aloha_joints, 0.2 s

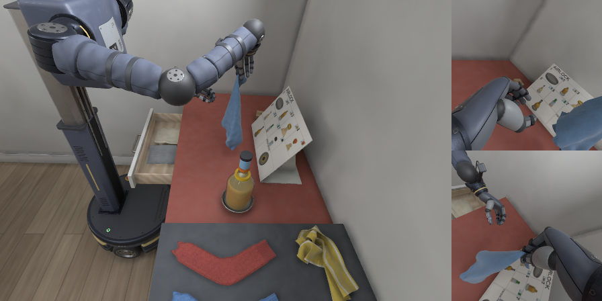R joints 81 17 -67 72 99 -77 -54, 582 24 1156, 16 3 -99, -23 97 0, 0, tips 15 45 125, 22 54 126, 4 51 126, -13 47 122, -28 49 109. L joints -26 2 -13 121 -47 -26 124, 462 155 966, 81 -51 -31, -53 -85 0, 30, tips 15 -25 125, 21 -69 125, 4 -69 126, -13 -70 121, -28 -71 109. Torso joints 809. Base. Camera 492 -847 1572, 5 73 -69, 100 1 8
[-0.455, 0.039, -0.221, 2.111, -0.815, -0.459, 2.158, 0.31, 0.015, -0.025, 0.125, 0.021, -0.069, 0.125, 0.004, -0.069, 0.126, -0.013, -0.070, 0.121, -0.028, -0.071, 0.109, 1.419, 0.293, -1.172, 1.258, 1.726, -1.340, -0.943, 0.00, 0.015, 0.045, 0.125, 0.022, 0.054, 0.126, 0.004, 0.051, 0.126, -0.013, 0.047, 0.122, -0.028, 0.049, 0.109, 0.809, 0.000, 0.000, 0.000]

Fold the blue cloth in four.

[-0.455, 0.040, -0.221, 2.111, -0.815, -0.459, 2.158, 0.31, 0.015, -0.024, 0.124, 0.021, -0.069, 0.125, 0.004, -0.069, 0.126, -0.013, -0.070, 0.121, -0.028, -0.071, 0.110, 1.420, 0.265, -1.157, 1.201, 1.762, -1.393, -1.069, 0.00, 0.017, 0.063, 0.119, 0.021, 0.044, 0.122, 0.005, 0.045, 0.123, -0.013, 0.048, 0.121, -0.028, 0.049, 0.109, 0.809, 0.000, 0.000, 0.000]
